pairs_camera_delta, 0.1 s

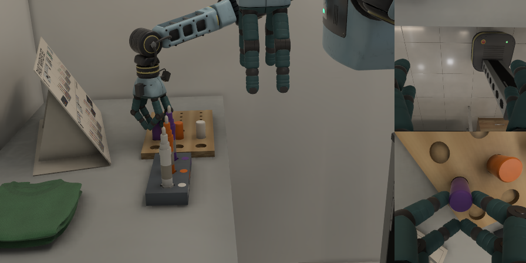R -121 -20 1411, 4 93 36, 86 15 -48, 20, tips 19 -18 130, 19 19 131, -19 6 127, -19 -7 127. L 87 -84 704, 4 93 37, 2 -37 93, 112, tips 19 66 131, 19 -66 131, -19 -66 131, -19 66 131. Base. Camera 560, -4 -93 -37

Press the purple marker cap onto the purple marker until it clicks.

R: position x=+0 y=-40 z=-22 grip=-15 thumb thumb_x=+0 thumb_y=+11 thumb_z=-4 index index_x=+0 index_y=-17 index_z=-6 middle middle_x=+0 middle_y=-3 middle_z=-2 ring ring_x=+0 ring_y=+4 ring_z=-1 | L: position x=+0 y=+0 z=+0 | base forward=+0 left=+0 turn_left=+0.0
